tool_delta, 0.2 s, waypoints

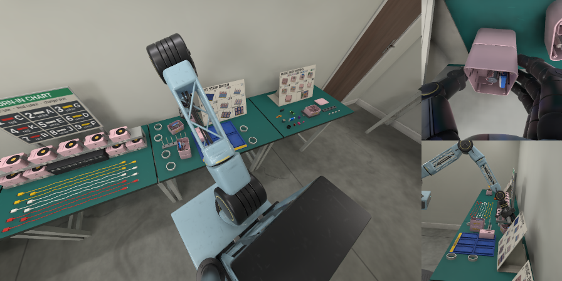R -173 803 897, -1 88 47, -97 11 -22, 77, tips 0 -51 175, 30 49 178, 0 49 178, -30 49 178. Camera 1696, 0 80 60, 100 0 0

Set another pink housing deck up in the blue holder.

R486497474500500500485t500526496i500485498m500485498r500485498
